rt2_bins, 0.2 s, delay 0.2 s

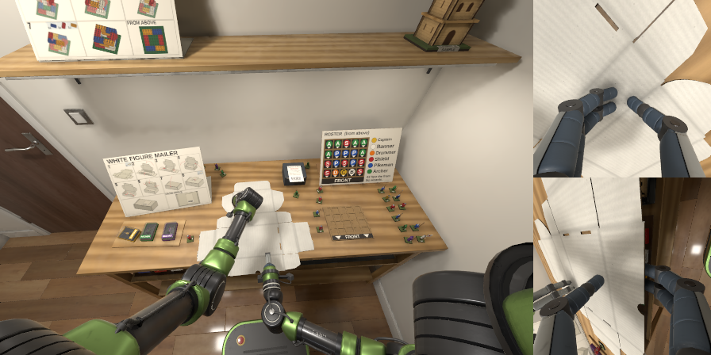R 369 -39 13, 62 0 -79, -79 0 -62, 50, tips 0 -34 145, 12 33 147, -12 33 147. L 605 59 20, 0 0 -100, 76 65 1, 13, tips 0 16 146, 12 -15 147, -12 -15 147. Base. Head -5 50. Camera 106 -8 894, 64 -6 -76, -10 -100 0

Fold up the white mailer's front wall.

0 132 128 154 127 132 128 154 128 128 128 128 128 128 128 128 128 128 128 128 128 128 128 220 128 128 128 128 128 128 128 128 128 128 128 128 128 128
